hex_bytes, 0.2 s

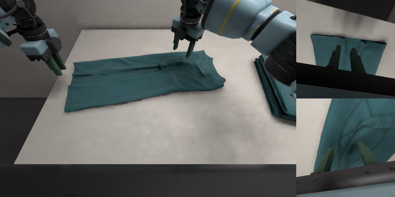R 146 347 472, 3 100 7, 68 3 -73, 60. L -326 336 345, 0 99 -10, 0 10 99, 24. Base. Head 0 57. Camera 1229, 0 84 54, 100 0 0

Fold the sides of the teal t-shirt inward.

8088268257DC7EB9BB755800800800800800800C91800800800800800
